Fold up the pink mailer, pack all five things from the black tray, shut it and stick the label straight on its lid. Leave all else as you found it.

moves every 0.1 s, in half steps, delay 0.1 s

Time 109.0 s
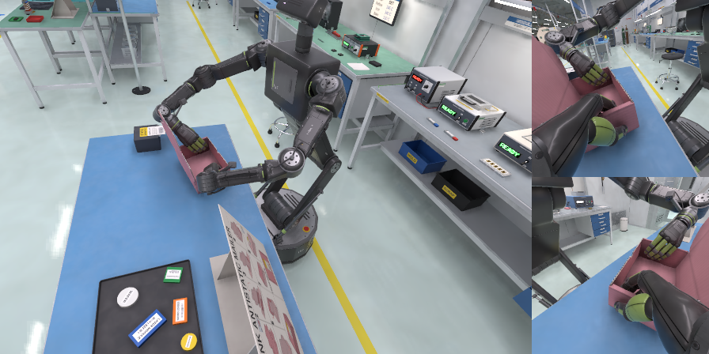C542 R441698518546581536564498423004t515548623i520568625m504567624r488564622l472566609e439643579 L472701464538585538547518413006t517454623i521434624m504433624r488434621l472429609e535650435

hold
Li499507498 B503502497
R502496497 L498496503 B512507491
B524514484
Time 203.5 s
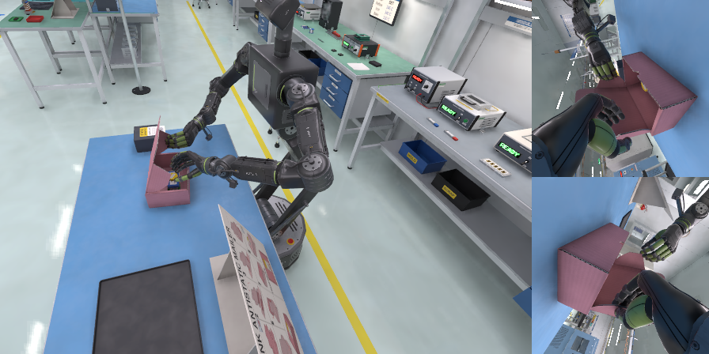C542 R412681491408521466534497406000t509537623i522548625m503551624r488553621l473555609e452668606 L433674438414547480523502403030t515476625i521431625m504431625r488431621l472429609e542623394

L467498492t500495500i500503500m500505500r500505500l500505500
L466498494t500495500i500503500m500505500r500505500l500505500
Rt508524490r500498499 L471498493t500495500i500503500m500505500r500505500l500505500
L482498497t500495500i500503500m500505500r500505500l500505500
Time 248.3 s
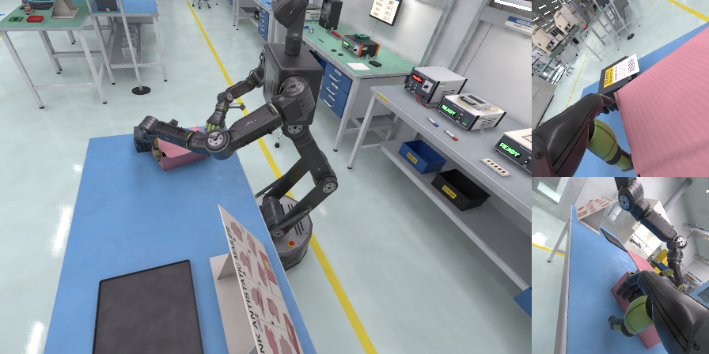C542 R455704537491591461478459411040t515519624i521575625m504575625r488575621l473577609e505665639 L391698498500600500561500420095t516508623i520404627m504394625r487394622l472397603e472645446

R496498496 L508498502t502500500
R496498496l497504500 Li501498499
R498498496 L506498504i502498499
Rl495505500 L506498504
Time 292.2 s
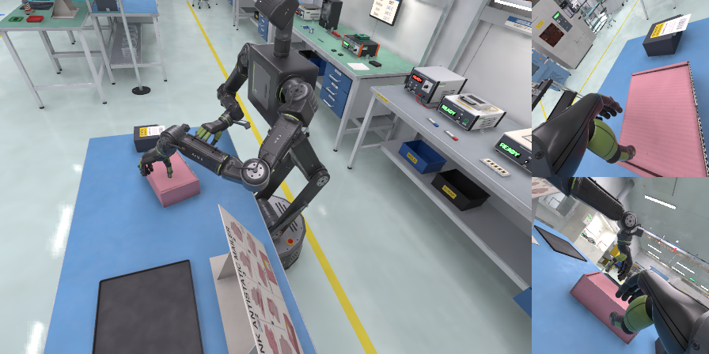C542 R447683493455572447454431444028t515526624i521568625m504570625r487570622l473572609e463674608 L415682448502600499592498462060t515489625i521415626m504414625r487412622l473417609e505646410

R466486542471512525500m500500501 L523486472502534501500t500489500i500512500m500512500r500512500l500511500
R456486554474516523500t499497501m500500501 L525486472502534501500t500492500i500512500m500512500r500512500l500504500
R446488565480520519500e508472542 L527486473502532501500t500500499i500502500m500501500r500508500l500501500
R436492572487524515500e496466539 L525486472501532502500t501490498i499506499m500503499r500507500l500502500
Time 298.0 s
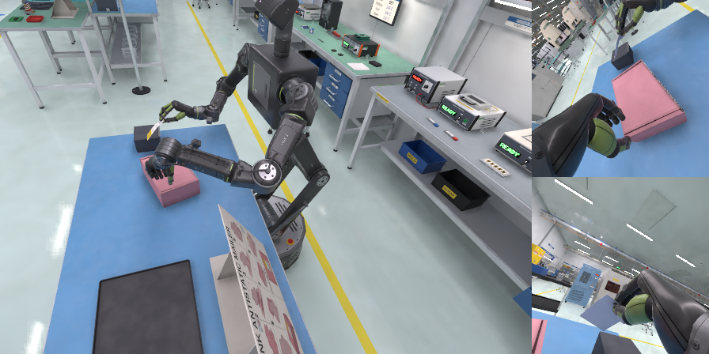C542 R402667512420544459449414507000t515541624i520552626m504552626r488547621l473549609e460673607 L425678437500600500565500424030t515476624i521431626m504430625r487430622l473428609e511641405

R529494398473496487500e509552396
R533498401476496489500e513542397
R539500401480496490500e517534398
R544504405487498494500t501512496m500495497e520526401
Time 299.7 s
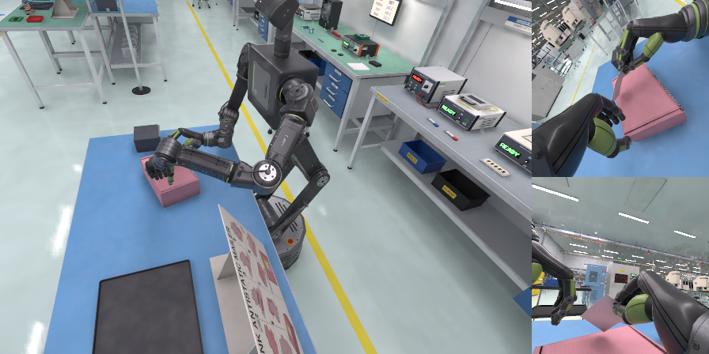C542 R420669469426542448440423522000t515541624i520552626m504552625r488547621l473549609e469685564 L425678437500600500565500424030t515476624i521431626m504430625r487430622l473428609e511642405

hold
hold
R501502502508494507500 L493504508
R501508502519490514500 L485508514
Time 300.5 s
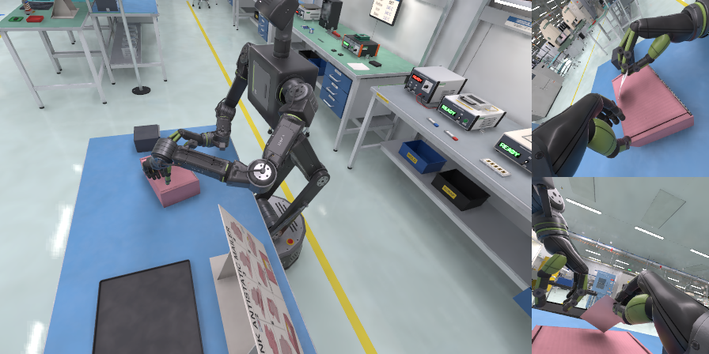C542 R419672469426542448452412497000t515541624i520552626m504552625r488547621l473549609e463683572 L421680440500600500565500424030t515476624i521431626m504430625r487430622l473428609e508643407

R505514504522486515500
R508518507519488514500e478486525
R512522510512492508500
R513524512
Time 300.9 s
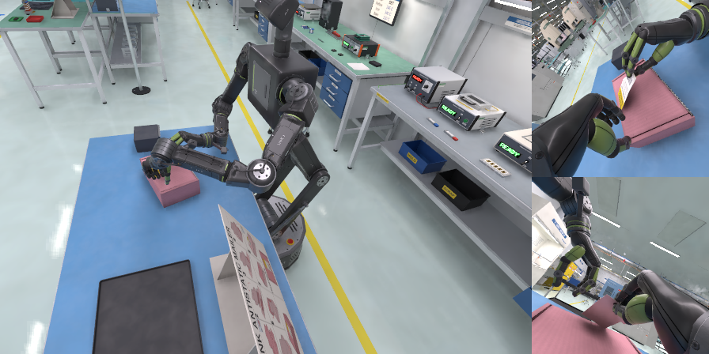C542 R420677470426542447462410481000t515541624i520552626m504552625r488547621l473549609e459681577 L421680439499600500565500424030t515476624i521431626m504430625r487430622l473428609e508643407

R517526514
R515526513
R514526510t500512496
R510524509
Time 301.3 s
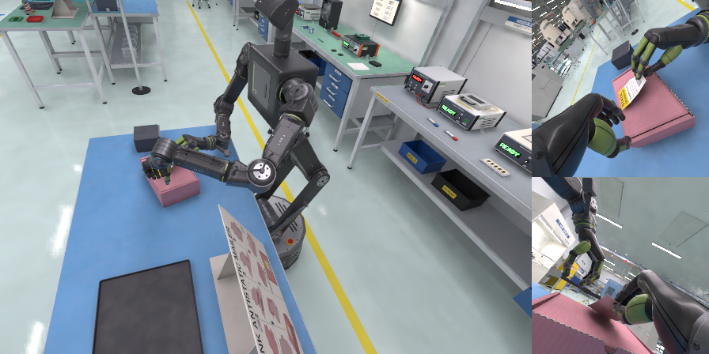C542 R423683472427543447462410480000t515541624i520552626m504552625r488547621l473549609e461682580 L421680439499600500565500424030t515476624i521431626m504430625r487430622l473428609e508643407

R506514506
hold
hold
hold
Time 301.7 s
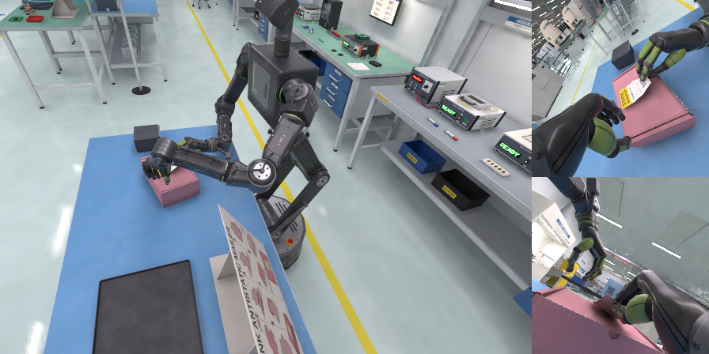C542 R424685473427543447462410481000t515541624i520552626m504552625r488547621l473549609e462682580 L421680439500600500565500424030t515476624i521431626m504430625r487430622l473428609e508643407

L490498520
R499498504500496500500 L477500541
L466500556
R498498506498496501500 L459500565e451496529
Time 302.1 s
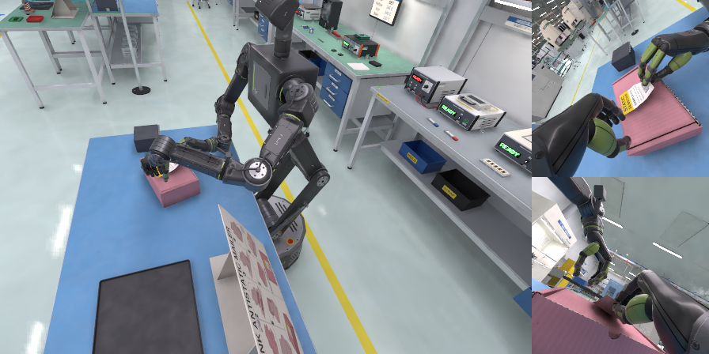C542 R424685473428543446462410480000t515541624i520552626m504552625r488547621l473549609e461682581 L416681446500600500565500424030t515476624i521431626m504430625r487430622l473428609e502643411

R501496504498496501500 L459502567
R501498504500496500500 L462506564500500500500
L474520544
L486534525
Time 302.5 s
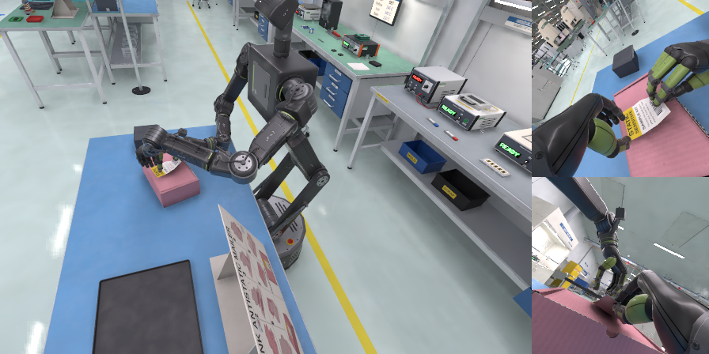C542 R424685473429542444463410479000t515541624i520552626m504552625r488547621l473549609e461681582 L408683459500600500565500424030t515476624i521431626m504430625r487430622l473428609e493644418

L497538510
L501532502
L502524501
L501520502
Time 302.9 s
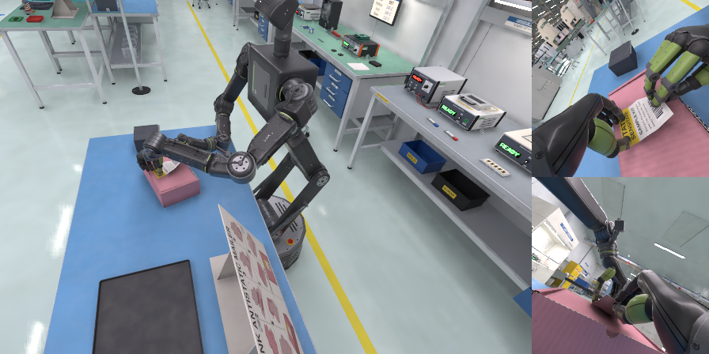C542 R424685473429542444463410479000t515541624i520552626m504552625r488547621l473549609e460681582 L407690460500600501565501424030t515476624i521431626m504430625r487430622l473428609e493647420

hold
hold
Li500499500
L504514499t500498500
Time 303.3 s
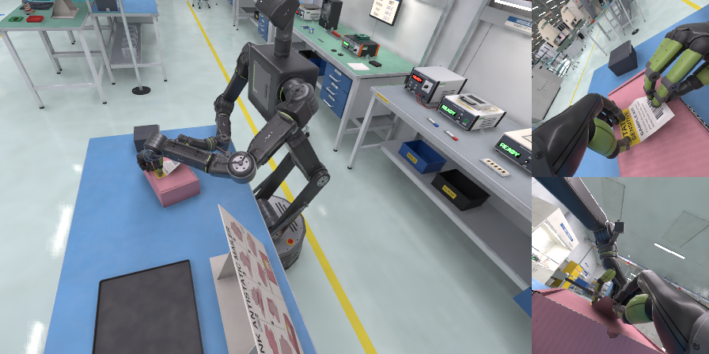C542 R424685473429542444463410479000t515541624i520552626m504552625r488547621l473549609e460681582 L407690460500600500565500424030t515477624i521432625m504431625r487430622l473428609e493647420

Rt500509497i500494498m501495498 L504516499t500498501
Rt500503499i500498499m500498499
Rt500499500i500501500m500501500r500501500l500501500 L504520499i500499500
Rt500497500i500503500m500503500r500504500l500504500 Lt500498500
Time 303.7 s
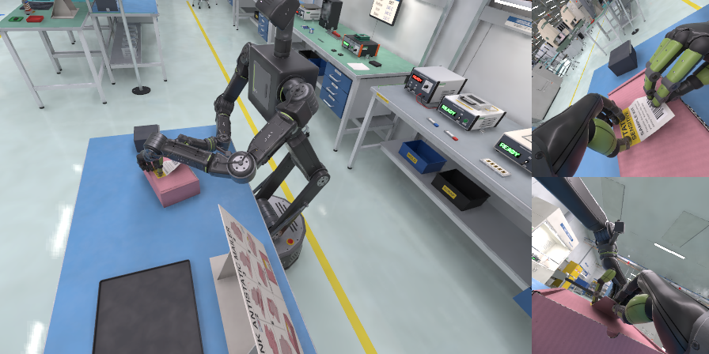C542 R424685473429542444463410479000t515540624i521552626m504553626r488548621l473549609e460681582 L407690460500600500565500424031t515476625i521431625m504431625r487430622l473428609e493647420

R499498502t500495500i500506500m500505500r500506500l499505500
Rt500489500i500511500m500511500r500514501l499513500
R499498502t499488500m500509500
R503498503t499490499r500509501 Lt499498500
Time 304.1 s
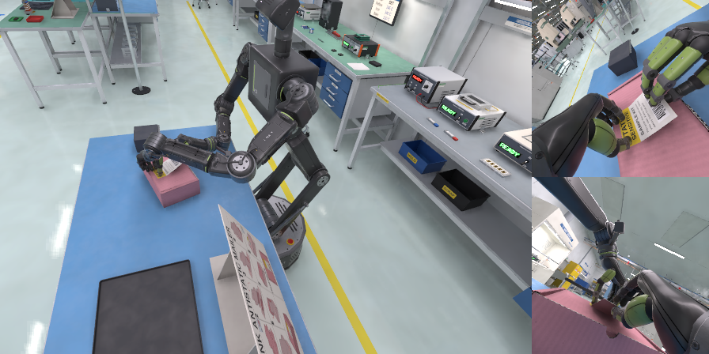C542 R424685473429542444463410479017t516530625i521562626m504562626r488560621l472560609e460681582 L407690460500600500565500424031t515476625i521430625m504431625r487430622l473428609e492647420

R506498506t499494499i500502500l501506500 Li500501500
R510498509
R514498510t499500499 Lt499497500
R517498512t498502499
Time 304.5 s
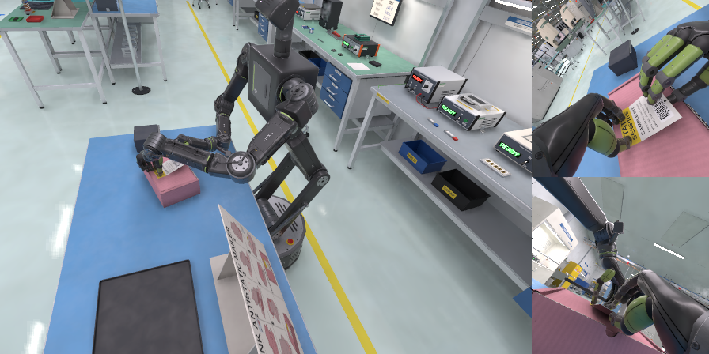C542 R424685474429542444463409480025t516524624i521564626m504564626r488563622l473566609e461682583 L407690460500600500565500424030t516476625i521431625m504431625r487430622l473428609e492647420

R517498512t498503499 Lt498498500
R515498511t499504500 Li500499500
R514498509t499504500 Lt496500500
Rt499505500 L503520497t496501500
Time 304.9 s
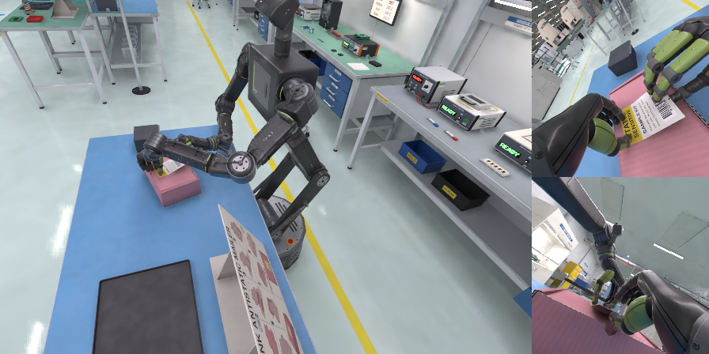C542 R426685475429542444463409480023t515526624i521564626m504564626r488563622l473566609e462682584 L407690461500600500565500424027t517474624i521431625m504431625r487430622l473428609e493647420

Lt495501500
Rt499504499 Lt495502500
R505498504 Lt494502500
hold
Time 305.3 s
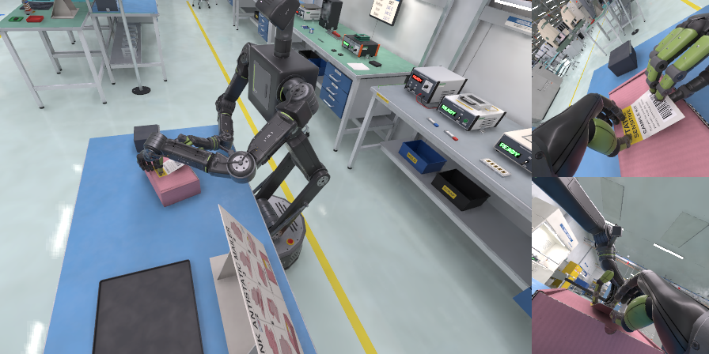C542 R427685476429542444463409480019t515530624i521564626m504564626r488563622l473566609e462682584 L407690461500600500565501424028t517474624i521432625m504431625r487430622l473428609e493647420

R507498504 Lt493502500i499498501
R508498507
R506500506t500500501 Lt493503500m500499501
R505500504 Li500497501
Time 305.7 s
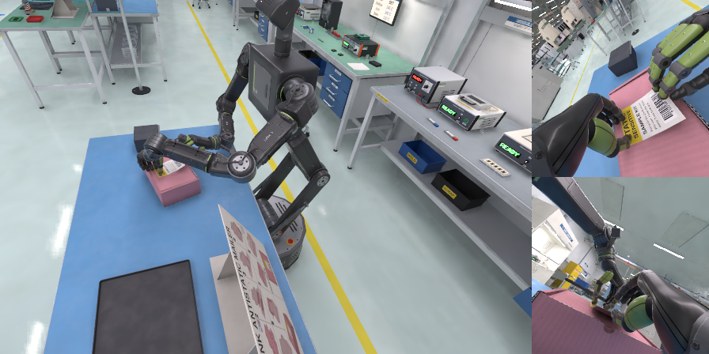C542 R428684477429542444463409480017t514531624i521564626m504564626r488563622l473566609e463682585 L407690461499600501565501424028t516474624i520432625m504431625r487430622l473428609e493647420

Rt501499501 Lt493503501
Li501496501
hold
Li501496501
Lt494504500
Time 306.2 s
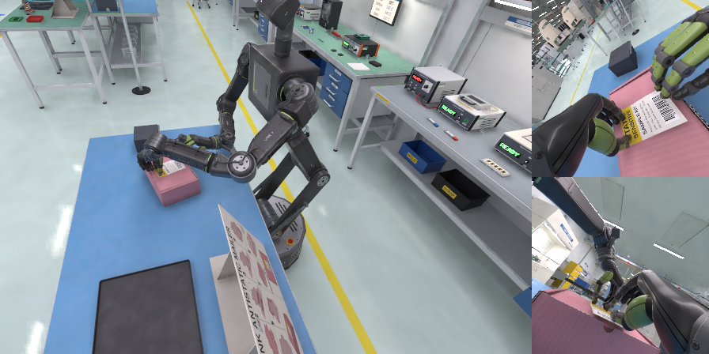C542 R429684477429542444463410479018t515530625i521564626m504564626r488563622l473566609e463682586 L407690461499600501565501424028t515474624i521431626m504431626r487430622l473428609e493647420

Lt494505500
R499500498
R497502497
Lt494505500
Li501496500
hold
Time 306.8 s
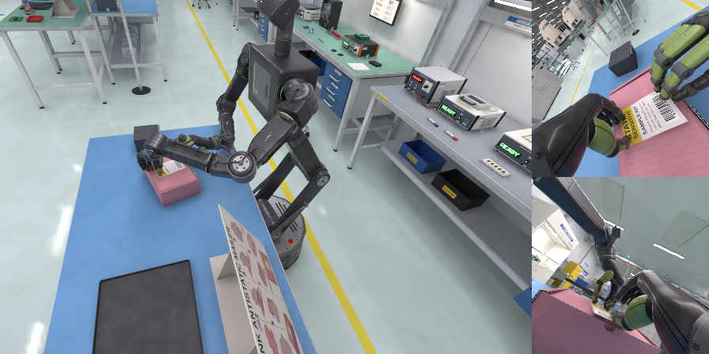C542 R428685476429542444463410479018t515530625i521564626m504564626r488563622l473566609e463682585 L407690461499600501565501424029t514475624i521431626m504431625r487430622l473428609e493647420

Lm501498500
R509498505 Lt495505501
R526498516502502501500e506500514 L504518495
R542504527503502503500 L504516495t497504501i499498500m500499500
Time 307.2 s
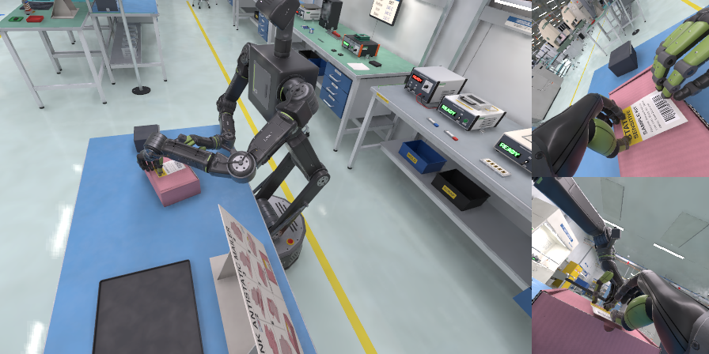C542 R431685478428542444463410479018t515530625i521564626m504564626r488563622l473566609e463682586 L407690461499600501565501424030t514475624i522429625m505430625r487430622l473428609e493647420

R547510531503502503500 Lt500497500i499502500m499501500
R540524525505502504500 L504514495t501493498i499505499m499503499
R522544511505504504500 Lt501492498
R504560499 L504512495t501494499
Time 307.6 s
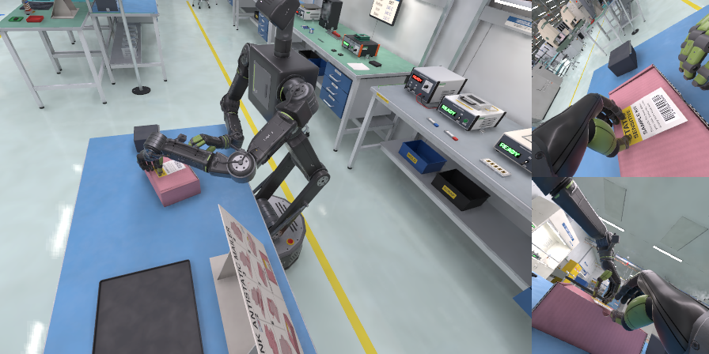C542 R439690483426542447465409477018t515530625i521564626m504564626r488563622l473566609e468683590 L407690461499600501565501424024t515470623i521430625m504432624r487430622l473428609e493647420

R497560495502502501500 Lt501499500
R494546492 Lt500507502i500500501m500498501
R487524488502500501500 Lt500509502
R486506490 Lt499510502i500500501
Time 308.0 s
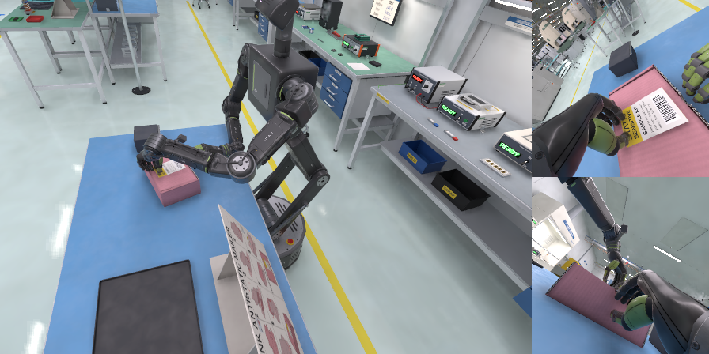C542 R437700482425542448465409476018t515530625i521564626m504564626r488563622l473566609e469685586 L407690461499600501565502424024t516470623i521430625m504431625r487430622l473428609e493647420

R493500496 L506512495t499510501
R498498499 Lt499509501i500501500
R500498500 Lt499509501
hold
hold
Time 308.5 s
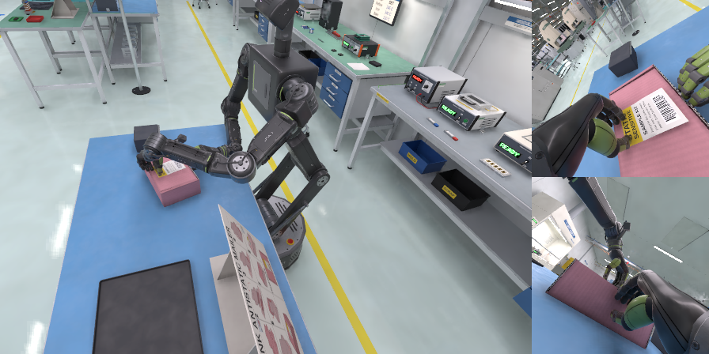C542 R436701481426542448465409476018t515530625i521564626m504564626r488563622l473566609e469685586 L407690461499600501565501424029t515475624i521431625m504431625r487430622l473428609e493647420

hold
R504498499 Lt499507501
Lt499507502i499500500
hold
R502498501
hold
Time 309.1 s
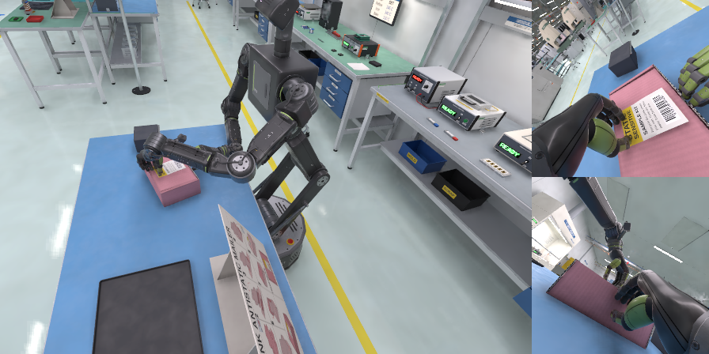C542 R436701481426542448465409476018t515530625i521564626m504564626r488563622l473566609e469685586 L407690461499600501565501424029t515475625i520431625m504431625r487430622l473428609e493647420

Li501500500
L513514500
L521514506t498508501
L527514513
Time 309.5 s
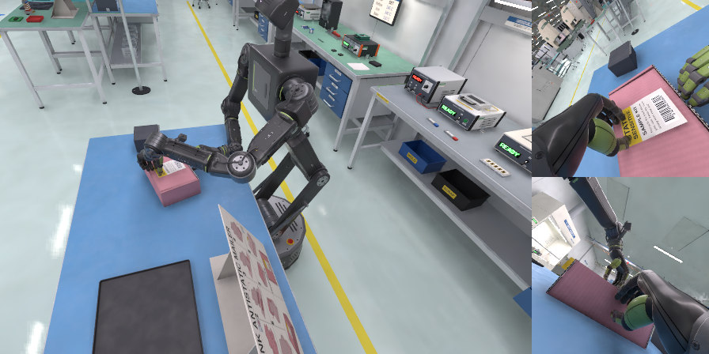C542 R436701481426543448465409476018t515530625i521564626m504564626r488563622l473566609e469685586 L408690462499600500565500424029t512475625i521431625m504431625r487430622l473428609e493647420

L529514515t503509501
L529514515501502498500
L527514515t507505501
L526514516t508503501
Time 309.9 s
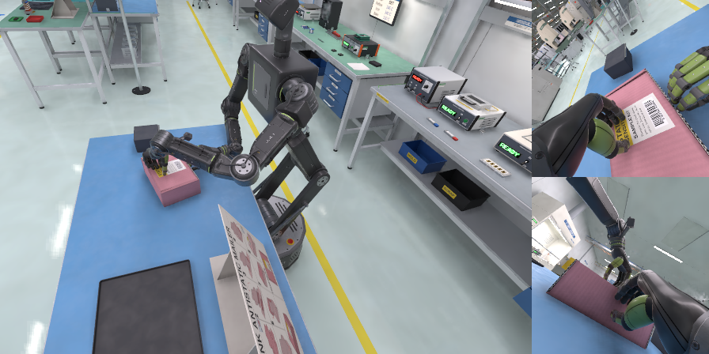C542 R436701481426542448465409476018t515530625i521564626m504564626r488563622l473566609e469685586 L412690464499600500564500424035t511481625i521431625m504431625r487430622l473428609e495648419

L526514516t507500500
L528514517t508498500i500499500
L528514517t508497499
L528514519t506496500
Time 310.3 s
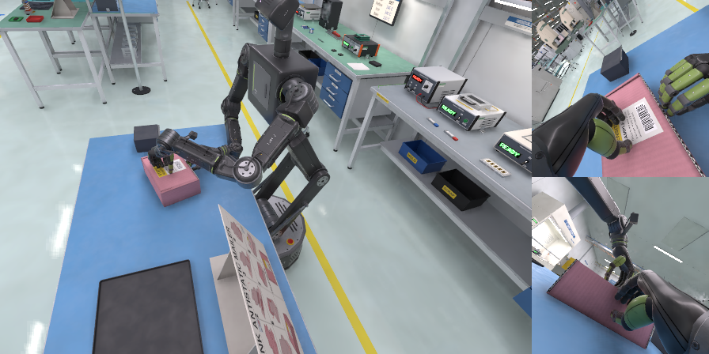C542 R436701481426542448465409476018t515530625i521564626m504564626r488563622l473566609e469685586 L417690468499600500565500424034t515481625i521431625m504431625r487430622l473428609e499650417

L528514519501502498500t505496500
L527514521t504494500m501498501
R499498502 L525514520t504494500i500499501
L526516518t504494500
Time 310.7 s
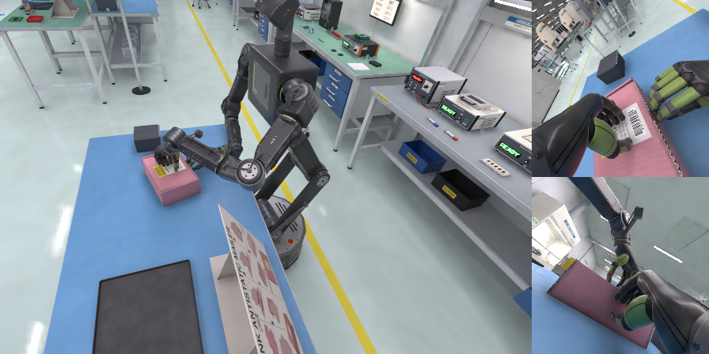C542 R436701481426542448465409476018t515530625i521564626m504564626r488563622l473566609e469685586 L421690471499600500564501423031t517477625i521431625m504431625r487430622l473428609e501651416

L526516516m500498501
L521516513t503497499
hold
Lt502499500
